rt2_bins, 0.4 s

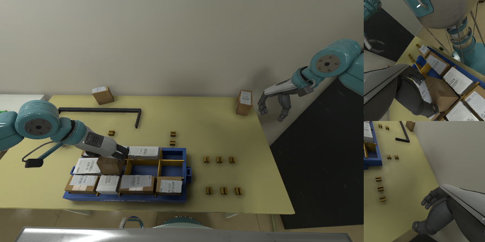R 469 -310 217, -30 -17 -94, 81 47 -34, 46, tips 15 16 124, 21 77 126, 4 77 125. L 333 245 151, 15 17 -97, 1 98 17, 61, tips 15 -8 125, 21 -84 125, 4 -84 125. Base. Head 1 52. Camera 125 1 611, 62 1 -79, 2 -100 0

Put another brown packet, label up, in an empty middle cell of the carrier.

0 128 128 128 128 128 128 133 128 128 128 128 128 128 128 128 128 132 124 121 127 126 128 131 128 128 128 128 128 128 128 128 128 128 128 128 128 128
